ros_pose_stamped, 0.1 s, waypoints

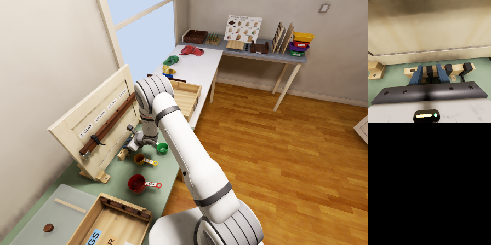R 627 317 71, 41 67 -62, 85 -52 0, 36. Base. Camera 2 131 838, 67 -17 -72, -24 -97 0
pose: {position: {x: 0.6267, y: 0.3175, z: 0.0711}, orientation: {x: -0.785, y: -0.438, z: -0.382, w: 0.213}}
gripper: {position: 0.0357}
base: {forward: 0.0000, left: 0.0000, turn_left: 0.000}

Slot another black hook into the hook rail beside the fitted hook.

pose: {position: {x: 0.6295, y: 0.3201, z: 0.0665}, orientation: {x: -0.785, y: -0.438, z: -0.382, w: 0.213}}
base: {forward: -0.0003, left: 0.0000, turn_left: 0.000}
